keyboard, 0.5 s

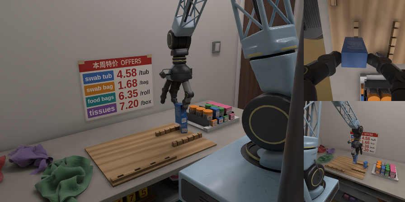R 116 291 956, 1 100 -5, -49 5 87, 41, tips 0 -33 175, 30 101 173, 0 30 178, -30 100 174. Camera 499, -1 28 96, 100 4 0

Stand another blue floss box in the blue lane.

> d51 r2 w88 k1 e52 l7 x15 index 0 -3 2 ring 0 -4 2
